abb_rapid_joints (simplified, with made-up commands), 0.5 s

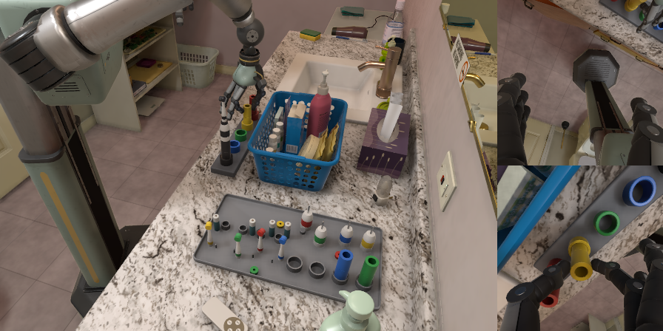R joints 116 -4 -122 91 -57 28 -23, 490 51 101, -4 -2 -100, -89 -46 5, 23, tips 0 -20 145, 23 79 145, 0 21 146, -23 79 145. L joints 159 49 -107 140 -80 56 -91, 301 207 345, 0 0 -100, 0 -100 0, 126, tips 0 76 145, 23 -74 147, 0 -74 147, -23 -74 147. Torso joints 762. Base. Camera 432 -914 670, 5 76 -64, 100 -6 0
T_ROB_R: MoveAbsJ [116.2,-3.8,-121.9,91.0,-57.0,27.7,-22.6], v10, fine, tool0;
T_ROB_R: g_MoveTo 23.3;
T_ROB_R: Set_thumb [0.0,-20.5,145.0];
T_ROB_R: Set_index [23.0,78.7,144.5];
T_ROB_R: Set_middle [0.0,20.5,146.3];
T_ROB_R: Set_ring [-23.0,78.6,144.6];
T_ROB_L: MoveAbsJ [158.9,49.3,-107.3,140.1,-79.5,55.6,-90.8], v10, fine, tool0;
T_ROB_L: g_MoveTo 126.1;
T_ROB_L: Set_thumb [0.0,75.7,144.9];
T_ROB_L: Set_index [23.0,-74.0,146.6];
T_ROB_L: Set_middle [0.0,-74.0,146.6];
T_ROB_L: Set_ring [-23.0,-74.0,146.6];
Set_torso [761.7];
Set_base [0.0,0.0,0.0];

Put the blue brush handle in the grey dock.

T_ROB_R: MoveAbsJ [117.1,-3.5,-121.3,91.3,-57.6,28.4,-22.6], v20, fine, tool0;
T_ROB_R: g_MoveTo 36.9;
T_ROB_R: Set_thumb [0.0,-28.5,145.0];
T_ROB_R: Set_index [23.0,99.8,131.1];
T_ROB_R: Set_middle [0.0,26.6,146.2];
T_ROB_R: Set_ring [-23.0,99.8,131.1];
T_ROB_L: MoveAbsJ [158.9,49.3,-107.3,140.2,-79.5,55.7,-90.7], v10, fine, tool0;
Set_base [-0.1,0.0,0.0];
